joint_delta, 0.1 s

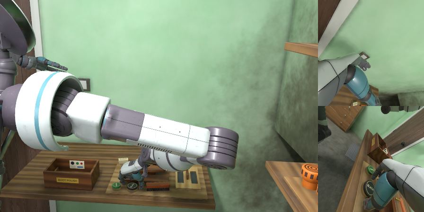R joints 41 80 -59 122 82 -27 -57, 475 -311 41, 31 -3 -95, 17 98 2, 47, tips 21 12 153, 21 105 155, 9 54 93. L joints 59 39 -10 117 70 -72 97, 708 156 558, 15 -97 -20, -92 -21 34, 119, tips 21 13 152, 30 -130 154, 6 -130 154. Torso joints 518. Camera -679 -621 811, 94 15 -29, 17 -98 3

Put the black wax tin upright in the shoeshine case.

R498499499498500502499486t500510500i500489500m500500500
